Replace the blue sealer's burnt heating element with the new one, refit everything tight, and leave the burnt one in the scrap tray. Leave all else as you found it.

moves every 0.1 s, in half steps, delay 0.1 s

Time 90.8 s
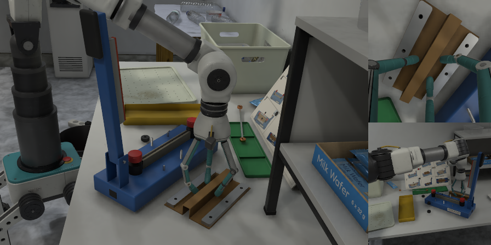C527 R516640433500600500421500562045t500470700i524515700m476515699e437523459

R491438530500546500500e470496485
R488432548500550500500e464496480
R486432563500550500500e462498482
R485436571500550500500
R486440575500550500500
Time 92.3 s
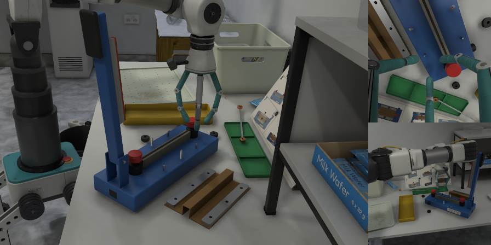C527 R510615474500600499508501600045t500470700i525514700m475514699e422520452

R484494579500542500500
R489496553
hold
hold
R497498503
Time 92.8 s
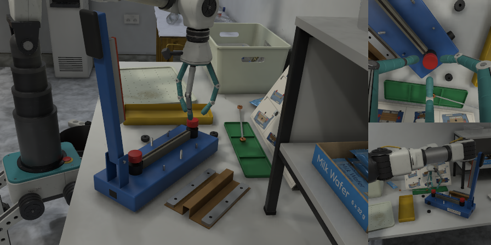C527 R508614486500600499529501596045t500470700i525514700m475514699e425520453

hold
R497500500
R497514500503500500500
R497530500
R497540500
R497538500502502499500
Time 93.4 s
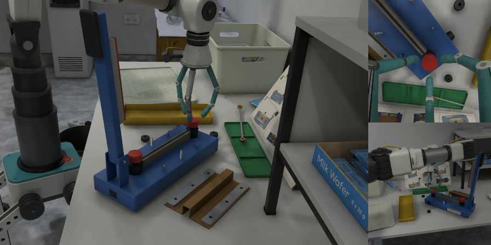C527 R508617486499600500529500596045t500470700i525514700m475514699e425520453

R496524501
hold
R497502503
hold
hold
Rt500505500i495497500m504498500
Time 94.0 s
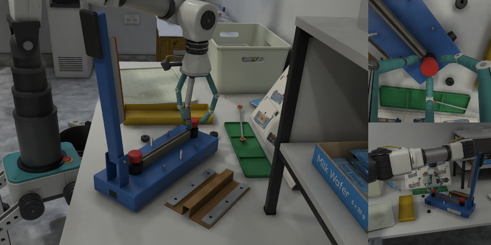C527 R508622486500600501530499595045t500470700i525514700m475514699e426520454

hold
Rt500505500i495497500m504498500
Rt500505500i495497500m504498500
Rt500505500i495497500m504498500
Rt500505500i495497500m504498500
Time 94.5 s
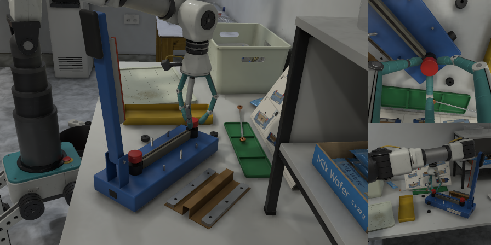C527 R508622486500600501530499595031t500478700i519511700m481512699e426520454

Rt500502499i497498499m501499500
Rt500514495i483490493m516490494
Rt500526490i468481485m531482486
Rt500533486i459476478m540477479
Rt500529488i463478481m536479482
Rt500522493i471482487m528484488
Rt500524492i467479484m532481486
Rt500521493i471482487m528483488
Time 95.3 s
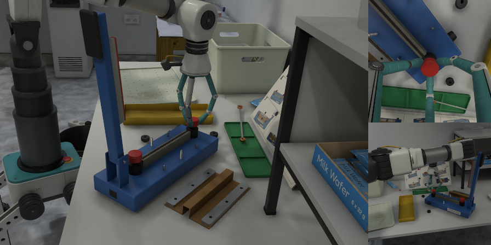C527 R508622486500600501530499595026t500481698i517510699m483511699e426520454

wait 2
R498494501
R498490501
R498484501
R497478500
R496472501
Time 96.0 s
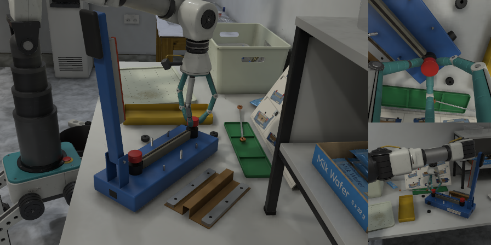C527 R509621486500600501530499595027t500481698i517510699m483511699e426520454

R496468501e492508496
R496474501e497504500
Re500506500
R497492500
hold
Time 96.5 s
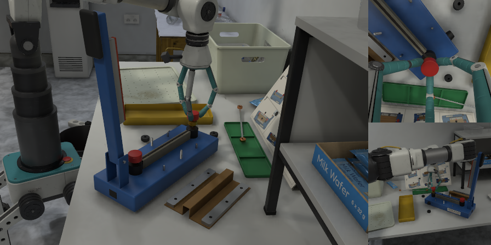C527 R508616486500600501530499595027t500481698i517510699m483511699e424521453

hold
hold
R517492496500514500500t500517495i475485489m524486490
R537488491500528500500t500514496i478487491m520488492
R554490487500538500500t500513497i481488492m518490493
R557502485500544500500t500512497i483489493m516491494
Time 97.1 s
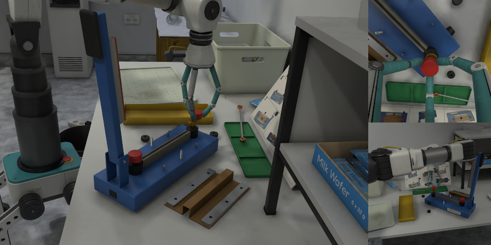C527 R512615485500600501538499593027t500480699i517510699m482511699e426521454

R547524488500544500500t500511497i484490494m515492495
R532544489499546498500t500511497i484491494m514492495
R519556495499546498500t500510497i485492494
R509560498499544498500t500510498i485492495m513493496
R504556499500532500500t500509498
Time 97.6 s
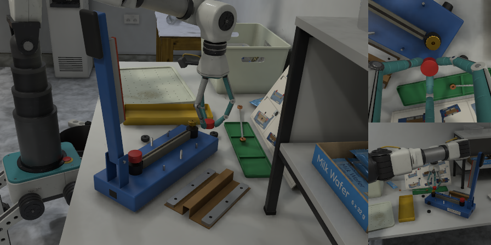C527 R520622483500600501564500577028t500480699i517510699m482511699e434521457

R500552500500518500500i486492495m512493496
R498536501
hold
hold
hold
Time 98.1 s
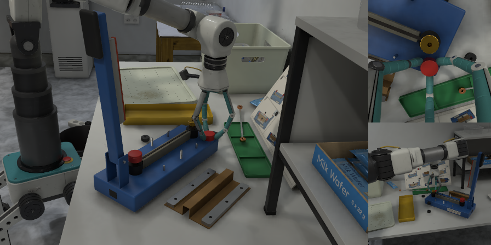C527 R520631483500600501572500569028t500479699i517510699m482511699e437522459

Ri487492495
hold
Rt500505499i493496498m506497498
Rt500501500i500500501m500500501
Rt500499500i501501500m499500500
Rt500498500i501501500m499501500
Rt500498499i502501499m499501499
Rt500497500i502501500m498501500
Rt500494500i506503500m494503500
Rm495502500
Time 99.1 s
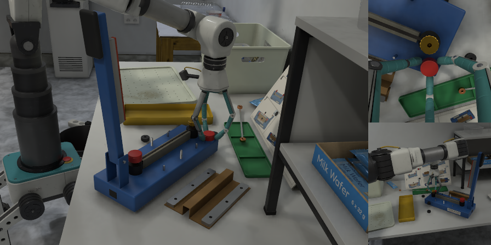C527 R520631483500600501572500570034t500476699i520512699m480512699e437522459

Ri504502500m497502500
hold
R497488500498508501500
R497470500494522502500
R494444499493534503500
